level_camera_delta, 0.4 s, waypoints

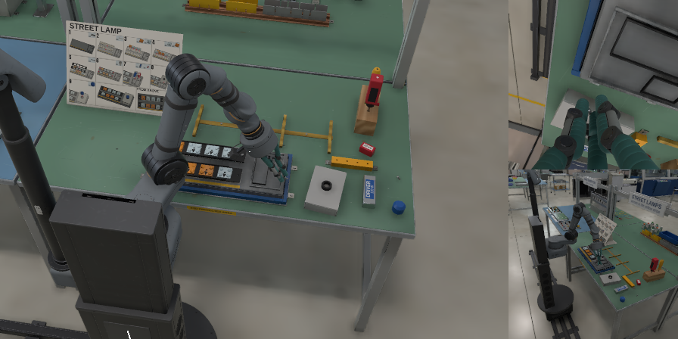R 132 1354 1140, 45 89 -7, -71 41 57, 11. Base. Camera 1453, 3 76 65, 100 -3 0

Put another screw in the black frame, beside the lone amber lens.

R440498526464444490496
